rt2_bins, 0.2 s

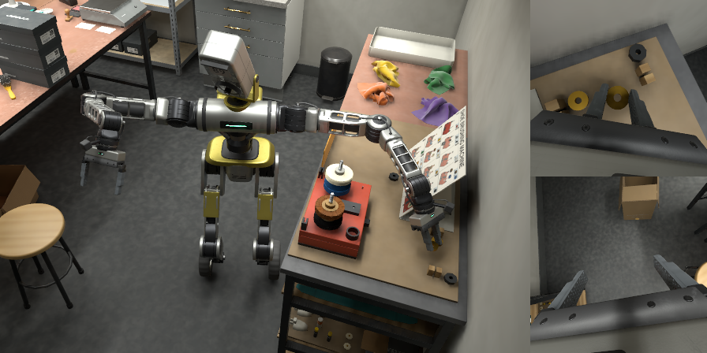R 442 -399 222, 55 -15 -82, -26 -97 0, 110. L 483 679 71, 45 36 -82, 63 -78 0, 34. Base. Camera 1469 120 1232, -74 0 -67, -3 100 3

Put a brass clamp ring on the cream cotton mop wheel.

0 128 128 128 128 128 128 0 111 106 148 128 128 101 255 128 128 128
